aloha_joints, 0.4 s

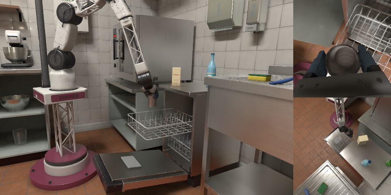R joints 54 17 43 102 82 39 30, 522 -490 656, 60 23 -76, 35 -94 -1, 69. Camera -487 -1584 951, 64 74 -20, 76 -65 1
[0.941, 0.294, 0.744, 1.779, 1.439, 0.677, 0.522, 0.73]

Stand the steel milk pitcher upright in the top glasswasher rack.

[0.950, 0.333, 0.780, 1.738, 1.476, 0.673, 0.465, 0.63]
